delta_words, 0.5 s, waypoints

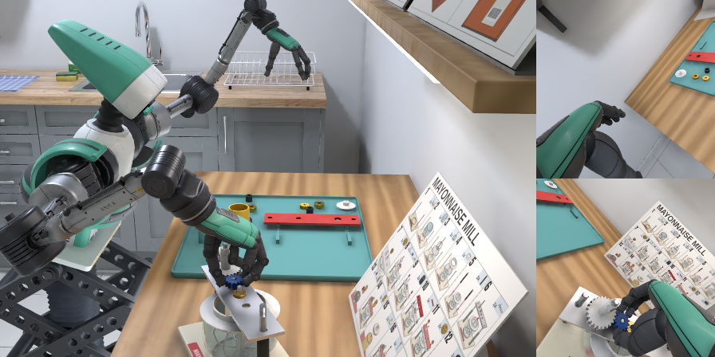R -54 492 875, -2 100 1, 96 1 27, 24, tips 15 27 124, 24 66 126, 7 66 125, -10 43 56, -22 41 51. L 53 347 1833, 0 100 1, -92 -1 39, 96, tips 15 12 123, 21 -106 124, 4 -106 125, -13 -107 122, -28 -104 102. Base. Camera 640, 0 35 94, 100 0 0

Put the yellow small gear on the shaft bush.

R right 0 tipaway 0 open 10t500495500i500505500m500506500r500498508l500498506 L right 0
